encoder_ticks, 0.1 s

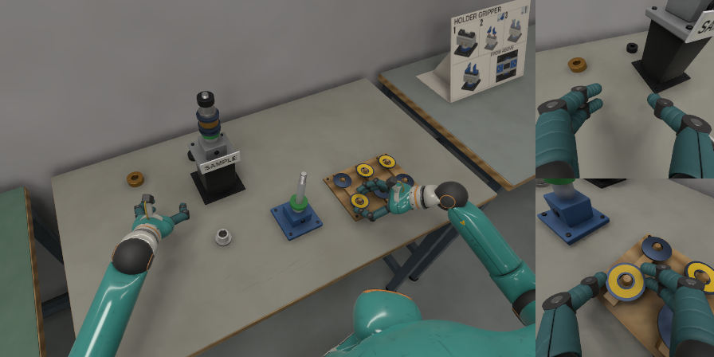R joints 21 37 -6 110 -117 65 -124, 503 -187 34, 53 60 -60, 81 -58 14, 47, tips 0 -33 145, 12 29 146, -12 35 147. L joints 22 60 -11 109 -132 47 -72, 571 340 92, 82 -22 -53, -26 -97 0, 61, tips 0 40 146, 12 -39 147, -12 -38 147. Torso joints 484. Base. Camera 41 234 824, 60 -18 -78, -26 -97 3
2286,2470,1980,3303,716,2789,638,47,0,-33,145,12,29,146,-12,35,147,2299,2728,1923,3284,543,2578,1232,61,0,40,146,12,-39,147,-12,-38,147,484,0,0,2048

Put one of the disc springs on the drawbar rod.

2296,2475,1987,3317,718,2806,656,31,0,-25,143,12,25,145,-12,24,145,2299,2729,1924,3284,543,2577,1232,62,0,40,146,12,-39,147,-12,-39,147,484,0,0,2048
